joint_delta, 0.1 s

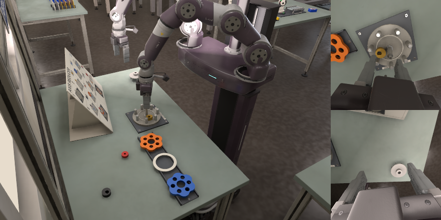R joints 43 19 26 104 0 31 -43, 323 -433 203, 0 0 -100, 0 -100 0, 94. L joints -43 46 18 86 0 29 5, 377 -111 107, 0 1 -100, -63 -77 0, 44. Torso joints 801. Base. Camera 899 687 804, -49 -62 -61, -79 61 2

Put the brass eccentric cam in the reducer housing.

L502499502498506501215500 B500500500
